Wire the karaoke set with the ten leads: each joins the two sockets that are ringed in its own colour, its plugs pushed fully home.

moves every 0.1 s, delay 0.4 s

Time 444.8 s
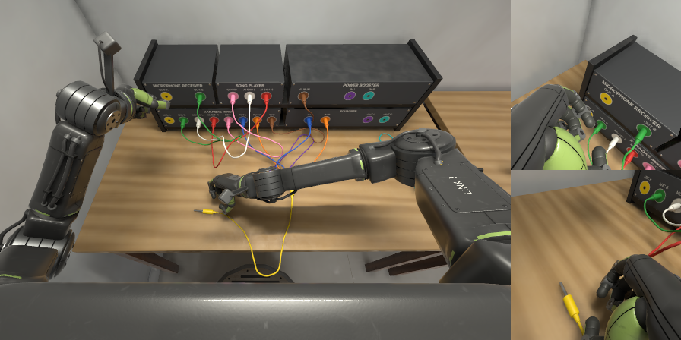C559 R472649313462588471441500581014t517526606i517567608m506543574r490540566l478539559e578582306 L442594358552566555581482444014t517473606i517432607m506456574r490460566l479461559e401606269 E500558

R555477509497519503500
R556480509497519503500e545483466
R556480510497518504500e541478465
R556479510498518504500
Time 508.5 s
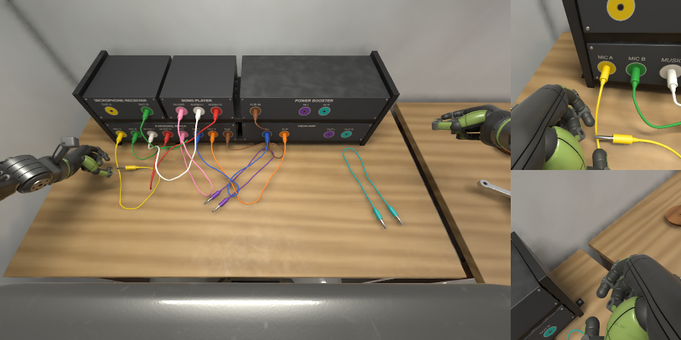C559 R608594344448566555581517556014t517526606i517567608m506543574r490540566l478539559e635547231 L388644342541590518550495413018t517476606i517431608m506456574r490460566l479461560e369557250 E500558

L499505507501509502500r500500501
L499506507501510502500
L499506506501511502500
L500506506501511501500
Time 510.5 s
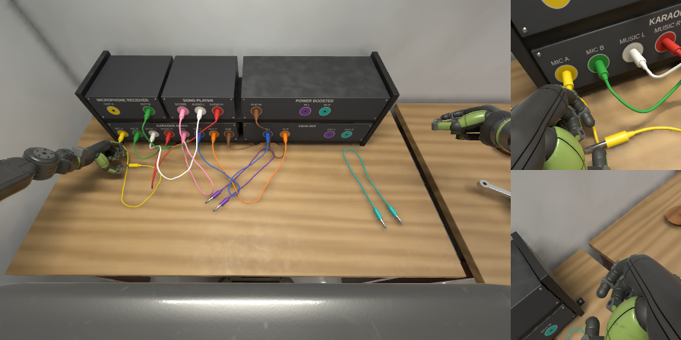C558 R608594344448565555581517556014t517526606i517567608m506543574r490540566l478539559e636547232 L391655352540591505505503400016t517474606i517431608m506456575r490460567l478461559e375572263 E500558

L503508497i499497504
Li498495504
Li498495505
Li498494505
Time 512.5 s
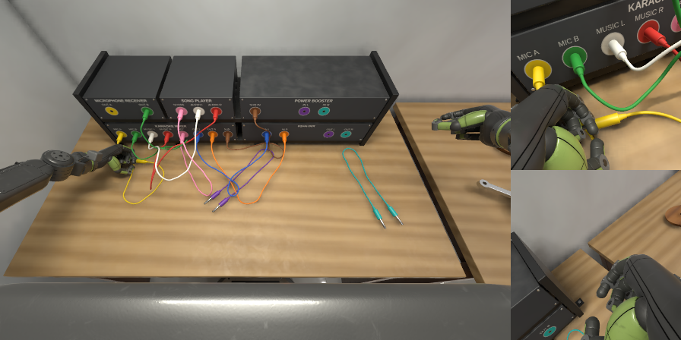C558 R608594344448565555581517556014t517526606i517567608m506543574r490540566l478539559e635547231 L396661352541591501500501400000t518464607i519444605m506456574r490460567l478461559e377576265 E500558

Lt500495500i500503500
Lt500495500i500504500
Lt500494499
Lt500494498
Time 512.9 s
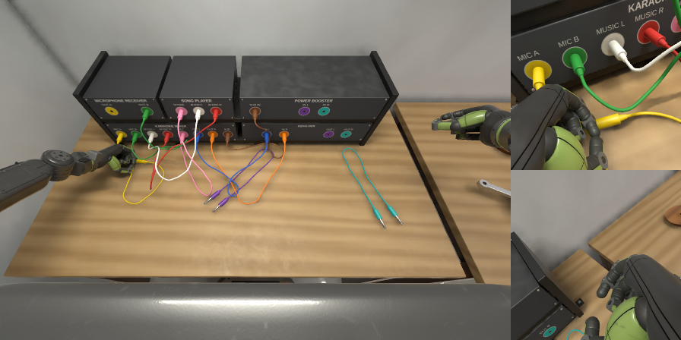C558 R608594344448565555581517556014t517526606i517567608m506543574r490540566l478539559e635547231 L396661352541591501500501400000t518461607i520448607m506456574r490460567l478461559e377576265 E500558

Lt501496497i500502499m500500499r500500499
Lt501494495i501504497m500500497r500500497l501499498
Li501505497
Lm500500497r500500497l501499497
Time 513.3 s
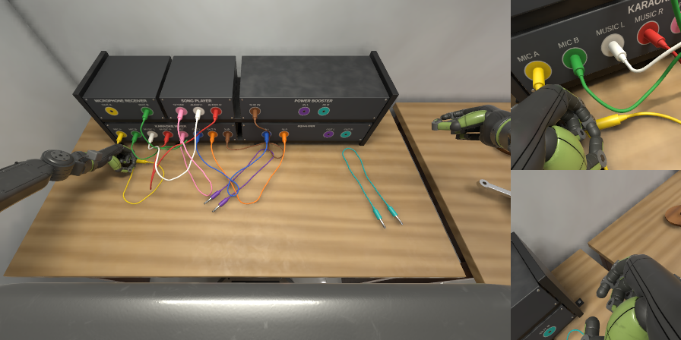C558 R608594344448565555581517556014t517526606i517567608m506543574r490540566l478539559e635547231 L396661352541591501500501400000t517459608i519448608m506457574r490460567l478461559e377576265 E500558

Lt501494497m500500497r500500497
L502505497m500500497r500500497l500500498
L501503497m500500497r500500497l500500498
L501499497m500500497r500500497l500500498
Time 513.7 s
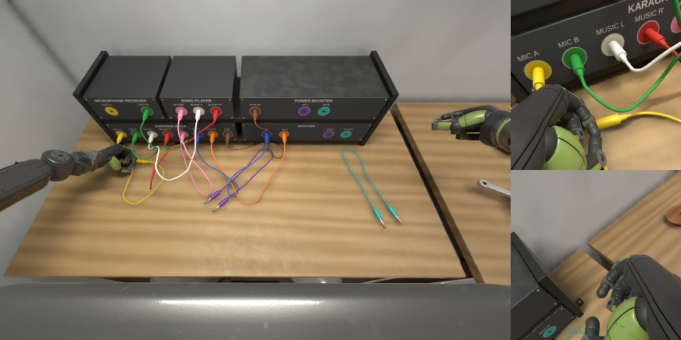C558 R608594344448565555581517556014t517526606i517567608m506543574r490540566l478539559e635547231 L396661352541591501500501400000t517459607i520448607m506456572r490460564l479460557e377576265 E500558

L501495496499500500500m500500497l500499498
L500490494m500500497r500499498l500499498
L500486490m500499498
L500485485
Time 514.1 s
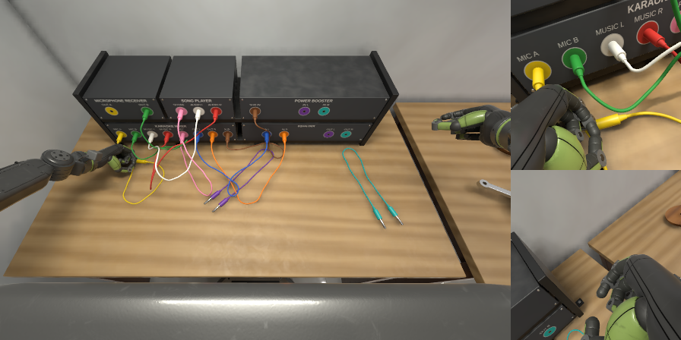C558 R608594344448565555581517556014t517526606i517567608m506543574r490540566l478539559e635547231 L396661352541591501500501400000t517458607i519448608m506456568r490460561l479460555e377576265 E500558

L500485481r499499499
L500488483t501496498i501502499m500500501r499499500
L500492488m500500502r500499501l500500501
L500495493t501497498m500501502l500501502
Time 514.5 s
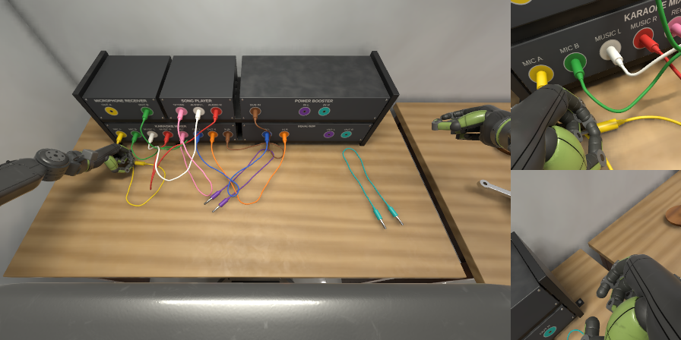C559 R608594344448565555581517556014t517526606i517567608m506543574r490540566l478539559e635547231 L397657348541591500500500400000t517459607i519448608m506456565r490459558l479459553e375572262 E500558

Lm500501502r500500502
hold
Lm500500501
Lt500497498i500502499
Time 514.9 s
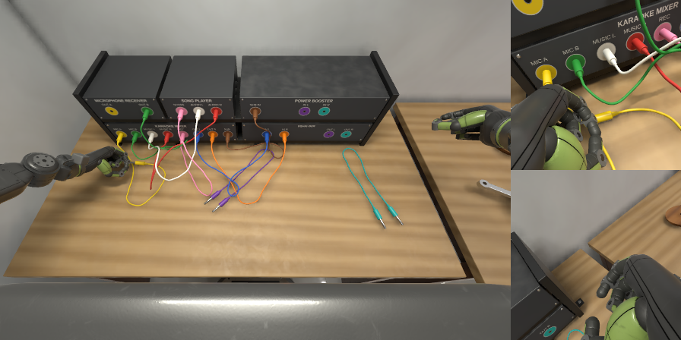C559 R608594344448565555581517556014t517526606i517567608m506543574r490540566l478539559e635547231 L397652342541591500500500400000t517459607i520448608m506456566r490458559l478459553e371567256 E500558

L499498499500497500500t500500498i500500499m500500501r500500501l501500501
L498495500500492500500t500507500i499493500m500500504r500500502l501500502
L498494500500490500500t500514499i498485500m500500506l500500503
L498495500499491499500t500515501i498484500m500500506r500500502l500500503
L498495500499491499500t500511501i498489500r500500502e498487502
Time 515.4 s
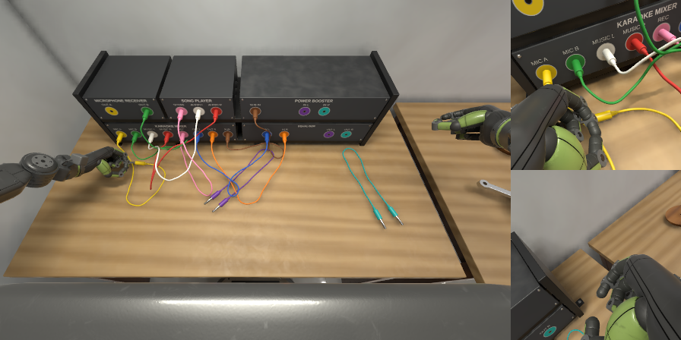C559 R608594344448565555581517556014t517526606i517567608m506543574r490540566l478539559e635547231 L397652342541591500500500400000t517459607i520448608m506456568r490458560l478460554e371566256 E500558

L499495500499491500500t500504500i499496500r500500502l500500502e499486506
L498494500499491500500r500500502e499486503
L499495499499491499500e498489501
L499495499499491499500r500501501l501501501
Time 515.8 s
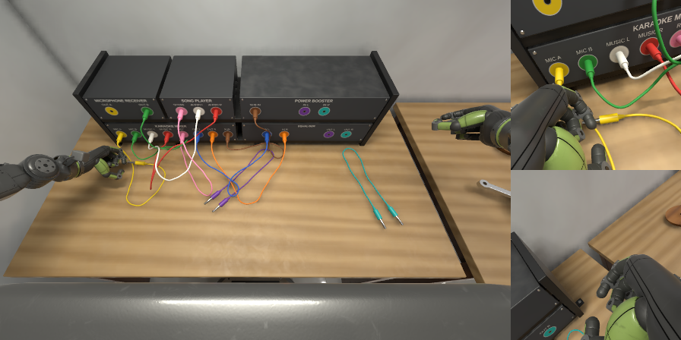C559 R608594344448565555581517556014t517526606i517567608m506543574r490540566l478539559e635547231 L396650342541591505513499401010t517470606i519435608m506457573r490458562l478460557e370563255 E500558

L498494499498488499500t500499500i500501500r500501501
L497492500498485499500
L496491501499484500500
L496490501499483500500
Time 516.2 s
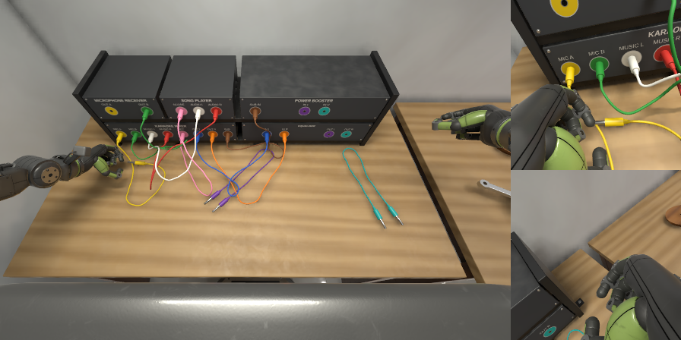C559 R608594344448565555581517556014t517526606i517567608m506543574r490540566l478539559e635547231 L395648343540591509527498404016t517474606i518431608m506457575r490459565l478460559e370557256 E500558

L495489502498478498500
L493488503498472497500
L491490505498468497500
L489494507497468497500
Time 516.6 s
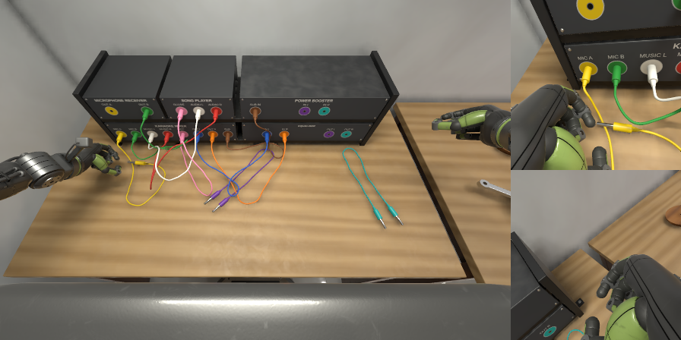C559 R608594344448565555581517556014t517526606i517567608m506543574r490540566l478539559e635547231 L394645343538591515545496411014t517474606i518432608m506457575r490459566l479461560e369558253 E500558

L488497508497468497500
L487498508498468497500
L488498508499470496500
L488497507499472496500
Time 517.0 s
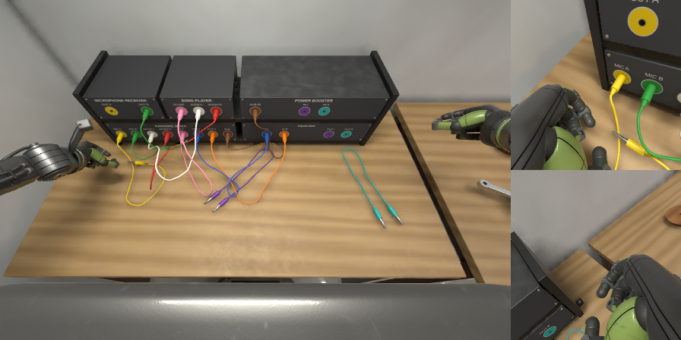C558 R608594344448565555581517556014t517526606i517567608m506543574r490540566l478539559e635547231 L390641346532590528580491440014t517473606i518432608m506457575r490459566l479461560e369559253 E500558

L491498505499479498500
L495498503500487499500
L498498501500494499500
L499499500
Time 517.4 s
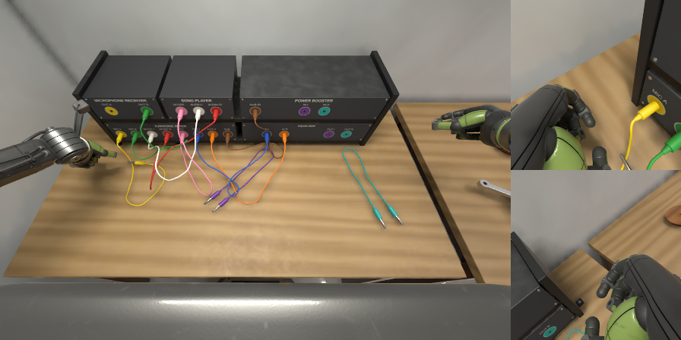C559 R608594344448565555581517556014t517526606i517567608m506543574r490540566l478539559e635547231 L384640350521590538597484483014t517473606i518432608m506457575r490459566l479461560e372562260 E500558

hold
hold
L502502501
L505505504
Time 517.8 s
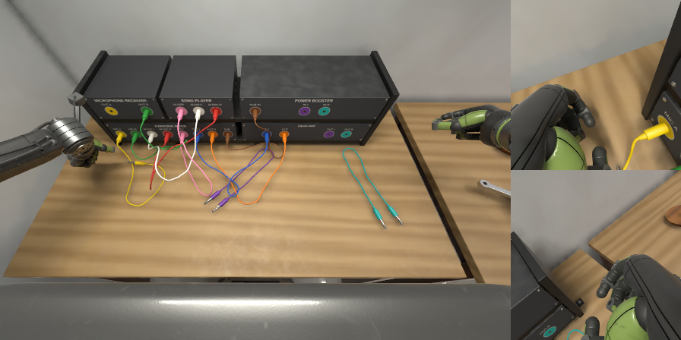C559 R608594344448565555581517556014t517526606i517567608m506543574r490540566l478539559e635547231 L382639351516590541598482500014t517473606i518432608m506457575r490459566l479461560e373564265 E500558

L510509509
L513512512
L512514512
L509514511
L506514508
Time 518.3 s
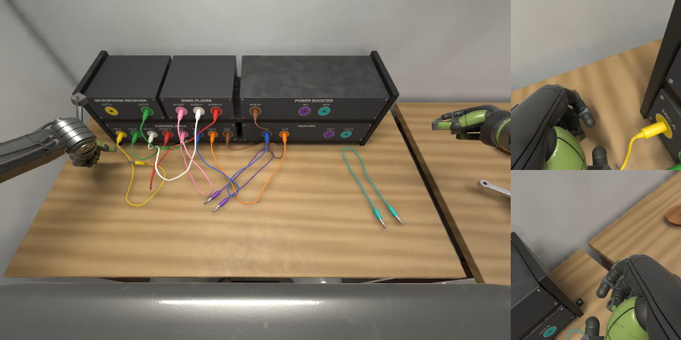C559 R608594344448565555581517556014t517526606i517567608m506543574r490540566l478539559e635547231 L383641353516590541598483500014t517473606i518432608m506457575r490459566l479461560e374565266 E500558

L504514506
L503513506
L502512505
L502510504
